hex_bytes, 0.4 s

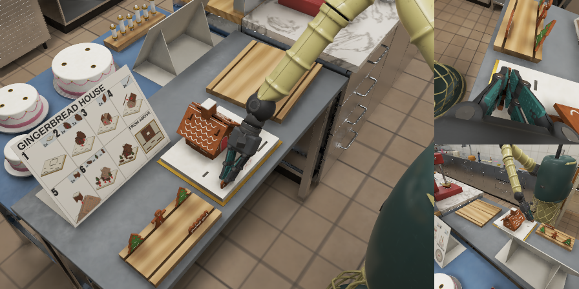R 21 1025 760, -41 76 -51, -78 0 63, 7. Camera 1082, -1 76 65, 100 1 0

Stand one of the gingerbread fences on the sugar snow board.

800800800806801808C8D
